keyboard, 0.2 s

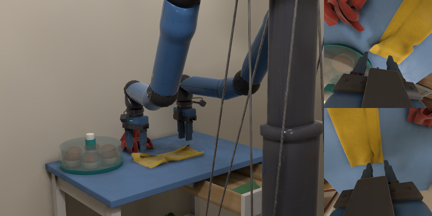R 83 521 1931, 1 100 0, -60 1 80, 36. L -114 520 1798, 0 100 0, 81 0 -58, 56. Base. Camera 1401, -1 20 98, 100 3 0

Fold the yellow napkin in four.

R> d2 s4 L> a3 f4 w3 e7
